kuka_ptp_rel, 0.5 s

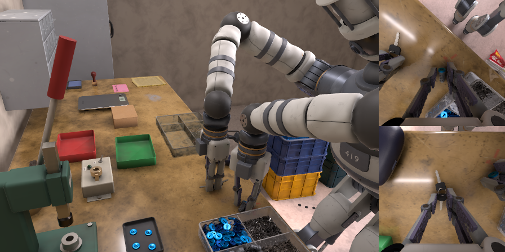R joints 151 23 42 108 -64 -53 62, 419 -131 18, 0 0 -100, 0 100 0, 21. L joints 137 4 66 100 -72 -66 126, 372 -29 19, 0 1 -100, -63 78 0, 23. Torso joints 341. Camera 694 448 501, -30 -85 -44, -95 32 3

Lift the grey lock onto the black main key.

R: GRIP(16.2)
L: PTP_REL {A1 -0.13, A2 1.89, A3 -0.77, A4 -1.07, A5 0.23, A6 -0.22, A7 -3.06}
